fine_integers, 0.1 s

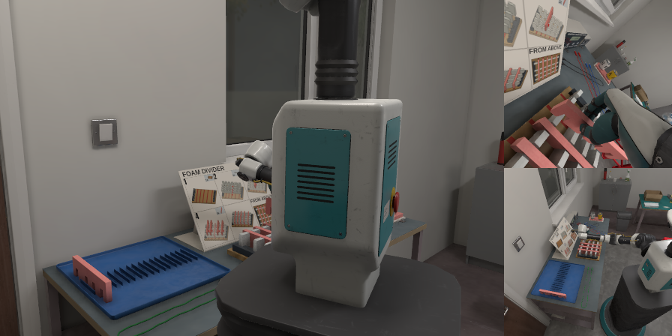R 350 -669 166, -18 -4 -98, -15 -99 7, 9, tips 16 35 124, 21 59 125, 5 59 125, -10 40 67, -21 39 59. Base. Camera -183 640 568, 44 -88 -19, -89 -45 1
34985,-66864,16566,30621,-2465,-2740,870,1555,3510,12380,2128,5882,12489,488,5879,12528,-990,4010,6655,-2103,3860,5934,0,0,0

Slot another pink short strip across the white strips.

33667,-69094,15752,30504,-4591,-2825,0,1616,4216,12252,2180,5555,12449,451,5629,12455,-996,4016,6686,-2073,3861,5932,2,12,-3
